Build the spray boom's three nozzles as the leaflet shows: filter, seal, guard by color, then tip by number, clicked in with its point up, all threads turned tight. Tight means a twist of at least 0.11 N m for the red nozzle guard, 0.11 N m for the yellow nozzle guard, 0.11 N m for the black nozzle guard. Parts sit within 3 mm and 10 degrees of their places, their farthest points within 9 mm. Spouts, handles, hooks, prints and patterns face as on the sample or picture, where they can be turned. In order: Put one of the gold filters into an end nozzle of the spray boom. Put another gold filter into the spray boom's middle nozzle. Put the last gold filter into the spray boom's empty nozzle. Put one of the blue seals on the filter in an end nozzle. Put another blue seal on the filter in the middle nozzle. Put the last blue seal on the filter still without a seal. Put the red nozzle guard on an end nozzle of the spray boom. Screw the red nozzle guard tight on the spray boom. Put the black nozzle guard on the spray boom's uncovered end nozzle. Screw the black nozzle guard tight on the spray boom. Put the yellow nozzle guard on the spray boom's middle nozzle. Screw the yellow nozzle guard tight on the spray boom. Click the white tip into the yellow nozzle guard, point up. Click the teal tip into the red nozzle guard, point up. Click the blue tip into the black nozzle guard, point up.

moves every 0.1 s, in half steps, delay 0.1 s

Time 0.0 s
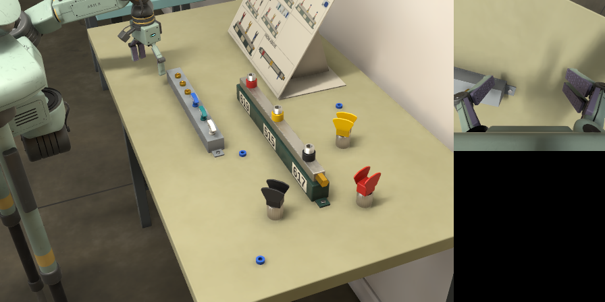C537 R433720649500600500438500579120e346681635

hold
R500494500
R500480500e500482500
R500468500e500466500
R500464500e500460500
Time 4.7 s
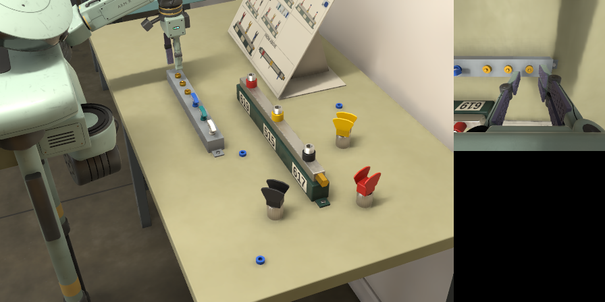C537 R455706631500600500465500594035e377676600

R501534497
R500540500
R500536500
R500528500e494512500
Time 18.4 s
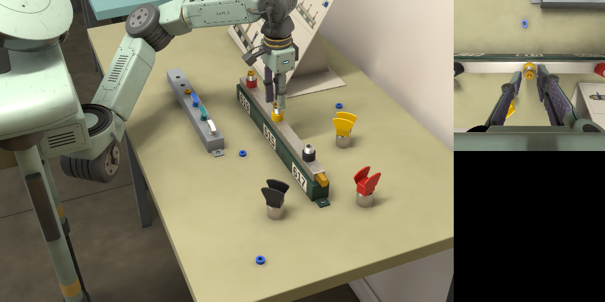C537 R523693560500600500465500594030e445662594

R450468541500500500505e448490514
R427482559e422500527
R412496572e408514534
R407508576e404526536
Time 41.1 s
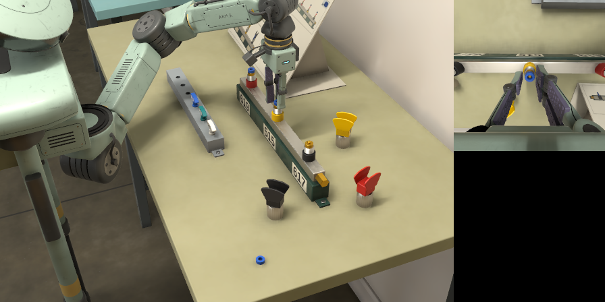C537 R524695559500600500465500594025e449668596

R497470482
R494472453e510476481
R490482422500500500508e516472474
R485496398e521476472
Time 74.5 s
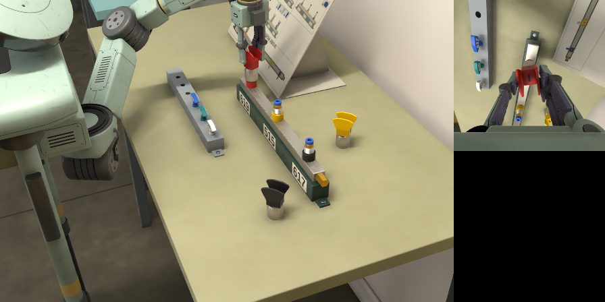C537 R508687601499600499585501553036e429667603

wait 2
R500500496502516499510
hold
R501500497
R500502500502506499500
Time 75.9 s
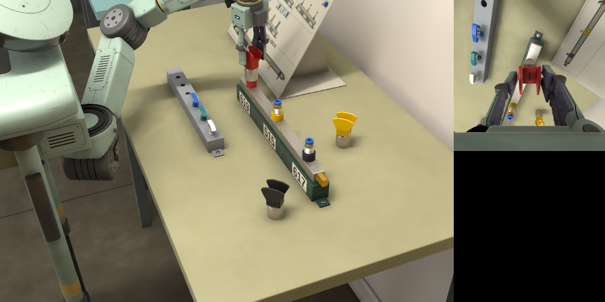C537 R509687600500600500575500566046e428665602

hold
R500498500500500500481
R500496500500496500500
R499498498500468500500
R499500498500438500500e490480491
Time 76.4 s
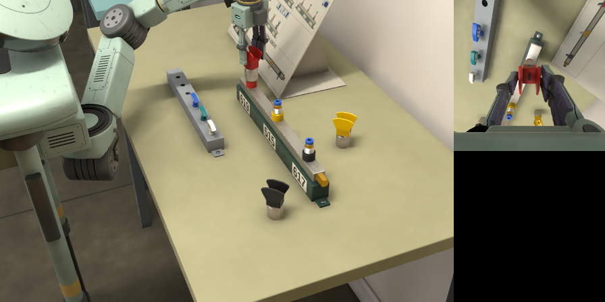C537 R509686600500600500568500573036e427665602

R498500501500416500500
R497500499500404500500e487470484
R499500498500398500500e494486491
R499500498500398500500
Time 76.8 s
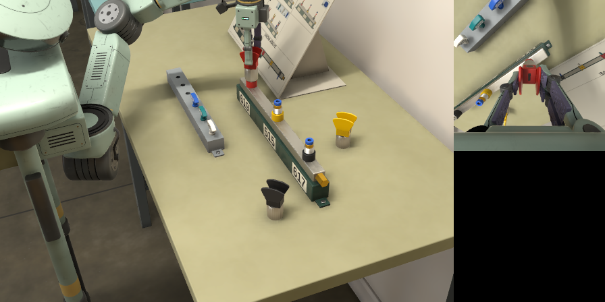C537 R509686600500600500508500600033e425660599

R500500500500396500500e503502501
R500500500500396500492
R502500499500398500500e503504503
R502500499500400500500
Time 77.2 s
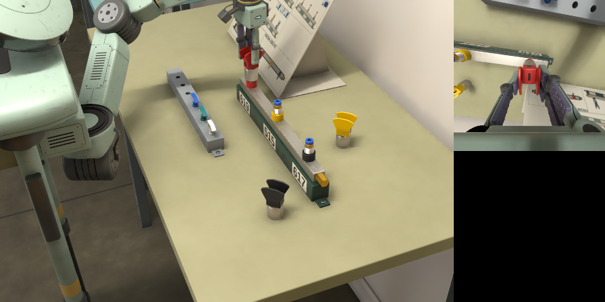C537 R509686600500600500437500578033e425660599

R500500500500398500500e501504502
R500500500500396500500
R500500500500398500500e501502502
R500500500500398500500
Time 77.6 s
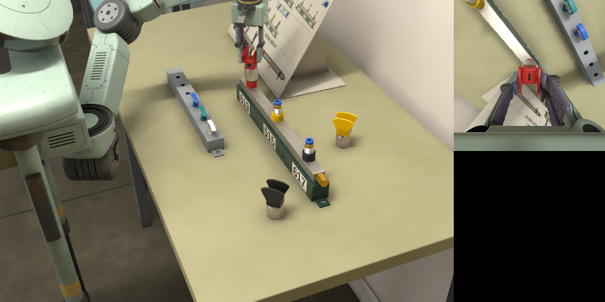C537 R509686600500600500402500522033e425659599

R500500500500400500500e501504502
R500500500500398500500
R500500500500400500500e501504502
R500500500500398500500
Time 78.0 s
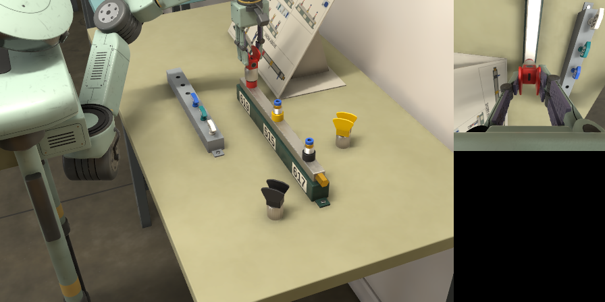C537 R509686600500600500419500442033e425659599

R500500500500406500500
R500500500500422500500
R500500500500452500500
hold
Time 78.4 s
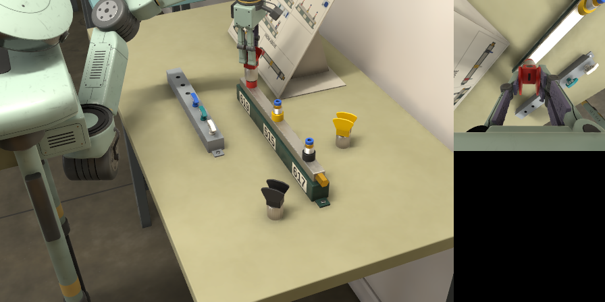C537 R509686600500600500462500408033e424657597

hold
hold
R499500498500500500510
hold
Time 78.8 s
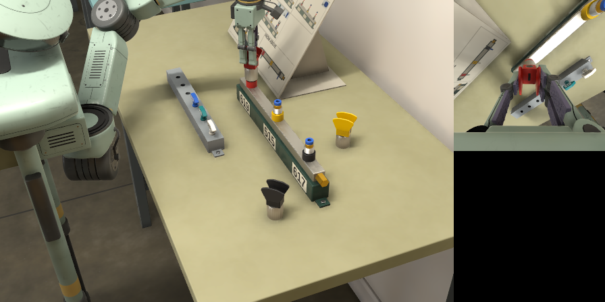C537 R509686600500600500462500407033e424657597

R500500500
hold
R500500500500514500527
R500500500500540500500
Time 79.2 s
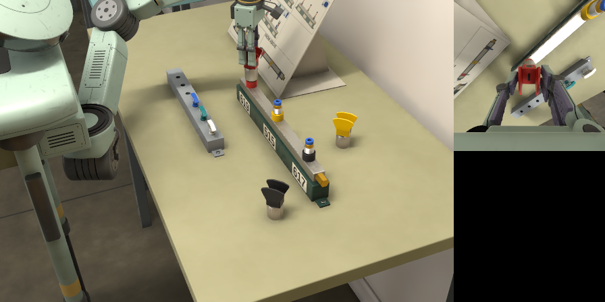C537 R509686600500600500462500408044e424657597

R500500500500568500500
R500500500500590500500
R500502500500604500500e511530517
R500502500500606500500
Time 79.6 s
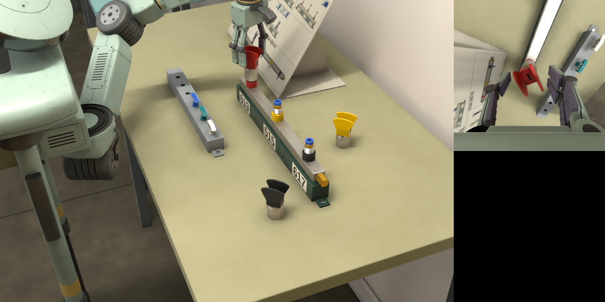C537 R509686600500600500419500441070e426662600

R500500500500606500500e513524512
R500500500500608500500e509514505
R500500500500606500500e503504501
R500498500500606500500e502500499
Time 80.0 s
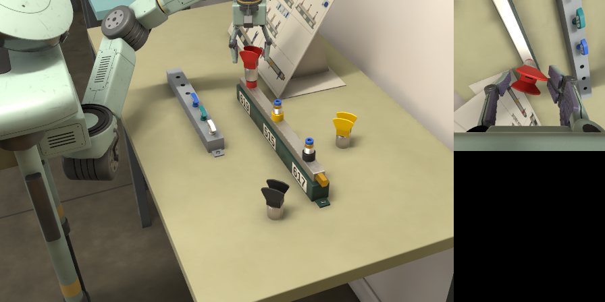C537 R509686600500600500404500526070e428667603

R500500500500606500500e500498500
R500500500500606500500e500500500
R500500500500606500500e500500500
R500500500500608500500e500500500
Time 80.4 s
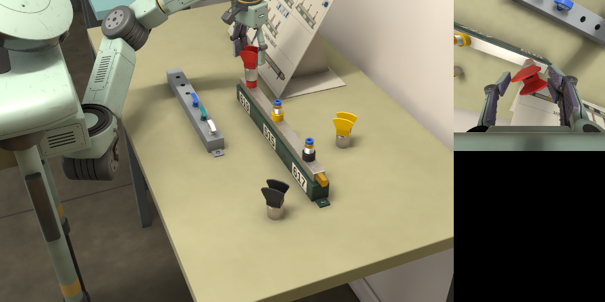C537 R509686600500600500450500587070e428667603

R500500500500604500500e500498500
R500500500500596500500e500500500
R500500500500584500480e500500500
R500500500500562500500e500500500
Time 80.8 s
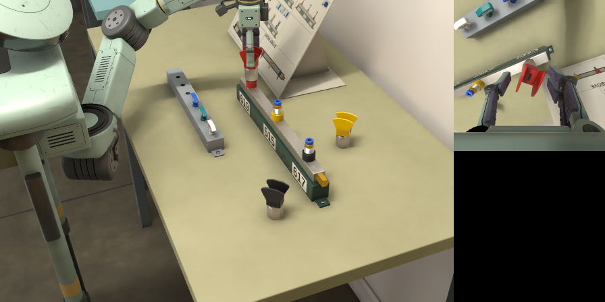C537 R509686600500600500519500598069e428667603

R500500500500538500460
R500500500500520500462
R502500499500490500500e496492495
R500500500500450500500e490480491
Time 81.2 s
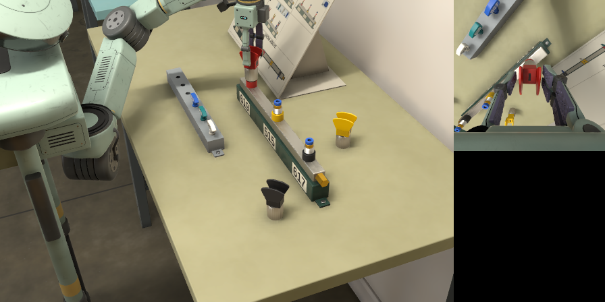C537 R509686600500600500536500593044e429667603

R500498500502416499500
R499498498500398500500e485472484
R499498498500388500500
R500498500500388500492e495486493
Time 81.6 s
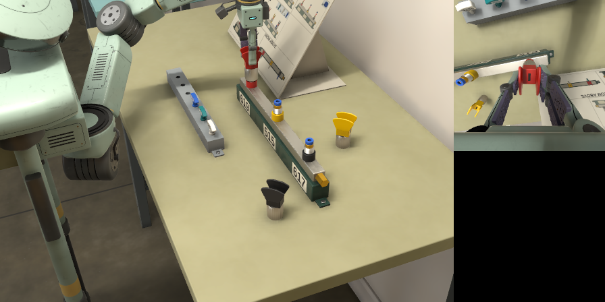C537 R509686600500600500474500596033e426662600

R500498500500388500500
R500498500500388500500e502498499
R500498500500386500500e503504501
R500498500500388500500e503502501
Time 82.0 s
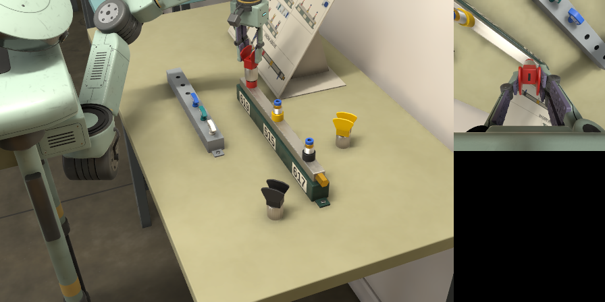C537 R509686600500600500407500537033e425660599

R500498500500386500500e501496497
R500500500500386500500e501496497
R500500500500388500500e503502501
R500500500500386500500
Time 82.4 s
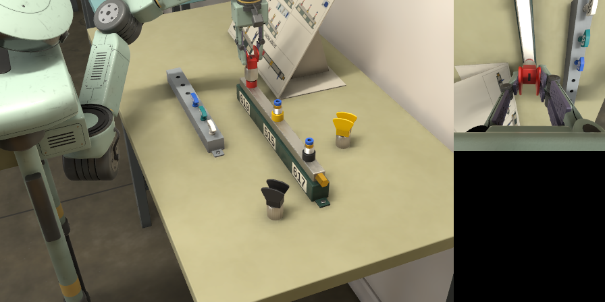C537 R509686600500600500410500456033e425660599

R500500500500392500500
R500500500500404500500
R500500500500430500500e498492494
R500500500500466500500
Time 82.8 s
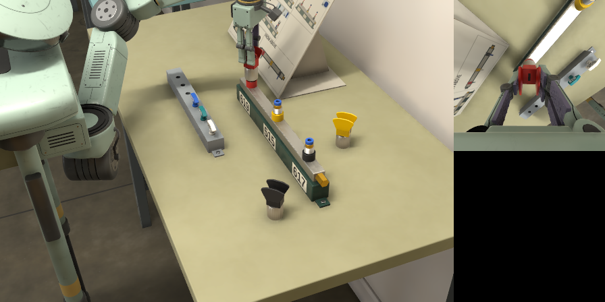C537 R509686600500600500459500409033e424657597

hold
hold
R500500500500502500510
hold
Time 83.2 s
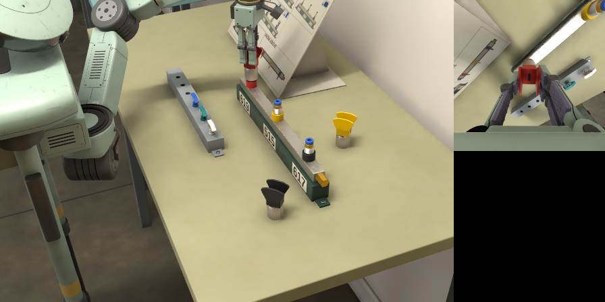C537 R509686600500600500462500407034e424657597

hold
hold
R500500500500504500527
R500500500500526500500
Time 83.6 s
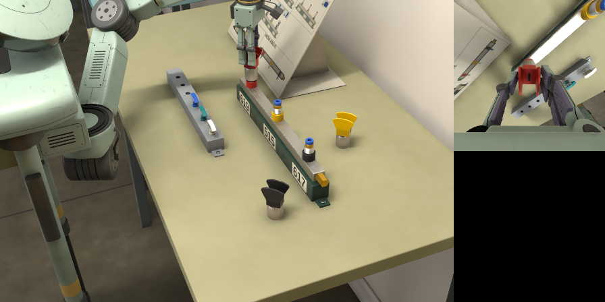C537 R509686600500600500462500408044e424657597

R500500500500552500500
R500500500500580500500
R500500500500598500500e513528516
R500500500500604500500
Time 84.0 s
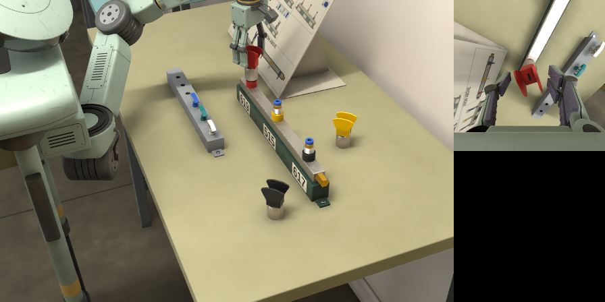C537 R509686600500600500420500440070e426662601

R499500498500608500500e514526514
R500502500501606502500e510518509
R500500500501608502500e505506502
R500498500500606500500e502500499
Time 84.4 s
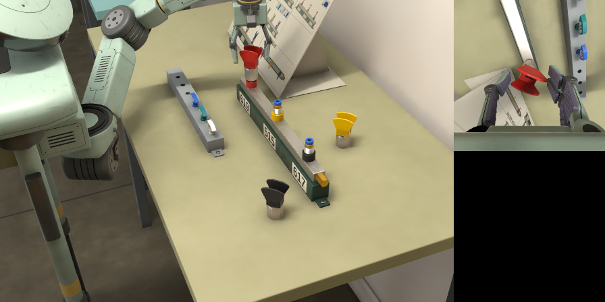C537 R509686600500600500401500515070e428666603

R500500500500608500500e500500500
R500500500500606500500e500500500
R500500500500610500500e500498500
R500500500500606500500e500498500
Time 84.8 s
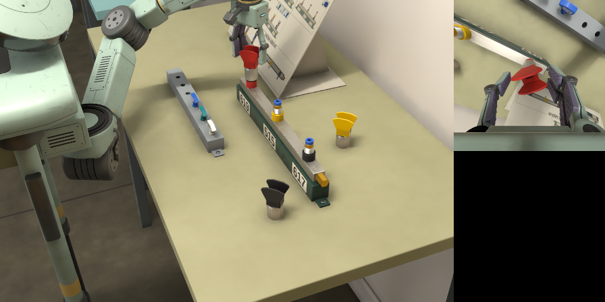C537 R509686600500600500442500582070e428666603

R500500500500606500500e500500500
R500500500500602500500e502500499
R500500500500592500480e502500499
R499500498500572500500e500498500
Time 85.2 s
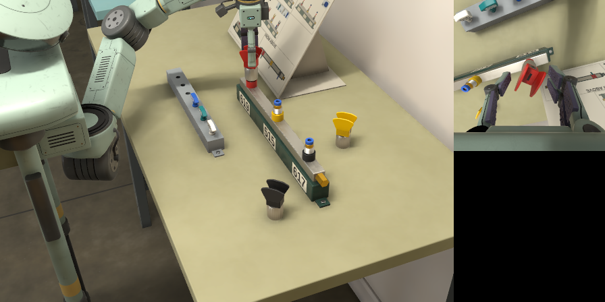C537 R509686600500600500513500599069e428666602

R499500498500550500460
R500500500500528500463e500500500
R502500499500508500500
R500500500500468500500
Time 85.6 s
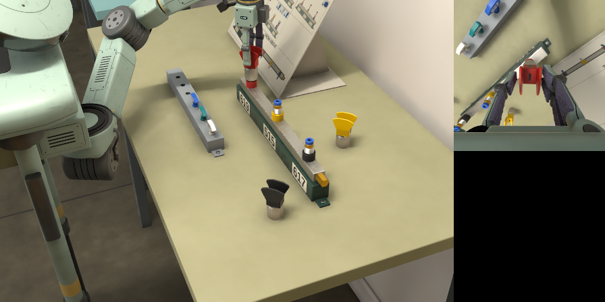C537 R509686600500600500536500593039e428666603

R500500500500432500500e489480489
R499500498500406500500
R500500500500392500500e484468483
R500500500500386500493e491478488
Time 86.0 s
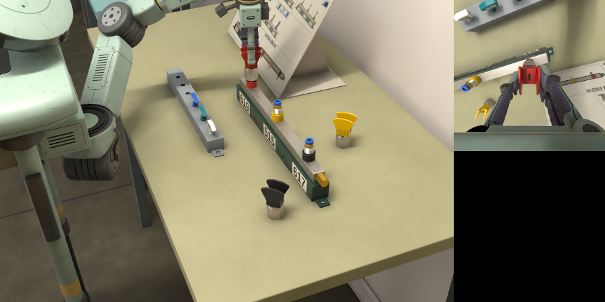C537 R509686600500600500474500597033e426661600

R499500498500386500500
R499500498500388500500e499496498
R499500498500386500500e500500500
R500500500500388500500e504506505
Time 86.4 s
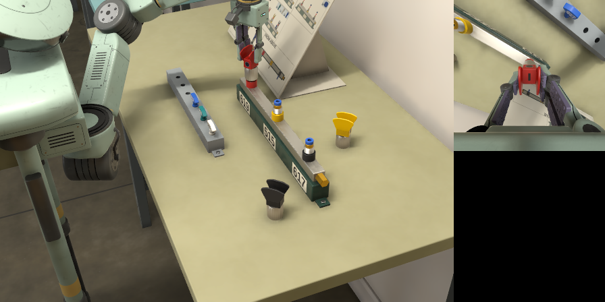C537 R509686600500600500411500545032e425660599

R500500500500390500500
R500500500500388500500e500500500
R499500498500386500500e500500500
R499500498500386500500e501504502
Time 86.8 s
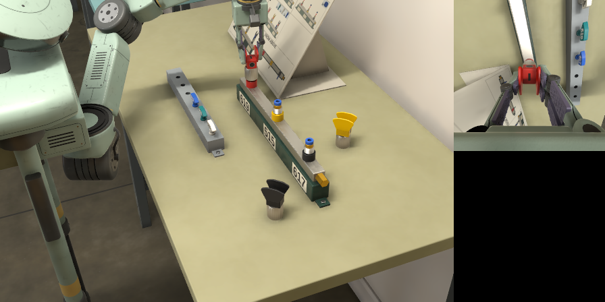C537 R509686600500600500406500465032e425660599

R499500498500390500500
R500500500500398500500
R500500500500412500500
R500500500500448500500
